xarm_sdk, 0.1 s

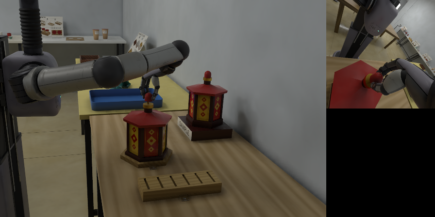R 450 -60 237, -7 -7 -100, -76 65 1, 22, tips 12 21 104, 17 56 105, 3 55 104, -10 50 102. Base. Camera 343 -1185 564, 13 94 -31, 99 -13 4
arm.set_servo_cartesian([450.4, -60.4, 237.4, 179.2, -5.6, -130.4])
arm.set_gripper_position(233)
arm.move_thumb(12.3, 21.0, 104.2)
arm.move_index(17.3, 56.2, 104.9)
arm.move_middle(3.5, 55.3, 104.1)
arm.move_ring(-10.4, 50.2, 102.1)
base.move(0.0, 0.0, 0.0)

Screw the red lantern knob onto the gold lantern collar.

arm.set_servo_cartesian([450.3, -60.7, 238.5, 179.2, -5.7, -130.4])
arm.set_gripper_position(78)
arm.move_thumb(13.7, 33.0, 101.3)
arm.move_index(17.5, 48.7, 102.9)
arm.move_middle(3.6, 53.0, 103.4)
arm.move_ring(-10.4, 50.1, 102.2)
base.move(-0.1, 0.0, 0.0)
